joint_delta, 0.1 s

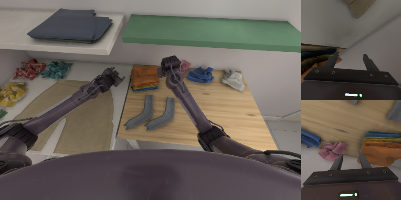R joints 26 6 -31 94 18 -86 -4, 625 -98 117, 54 -6 -84, -21 96 -20, 50. L joints 33 49 -54 93 -4 -30 27, 674 217 79, 86 -15 -48, 43 73 54, 79. Torso joints 725. Base. Head 0 58. Camera 125 1 621, 53 0 -85, 0 -100 0

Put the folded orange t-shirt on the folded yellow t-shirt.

R488505522514484494476500 L494477529498468445567529
